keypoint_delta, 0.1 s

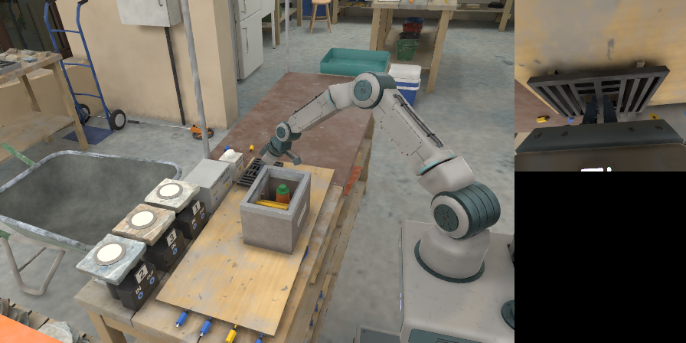R -32 831 1201, -47 86 19, -38 0 -92, 10. Base. Camera 867, -3 57 82, 100 6 0

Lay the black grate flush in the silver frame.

R500498500496500491504500509 B500500500
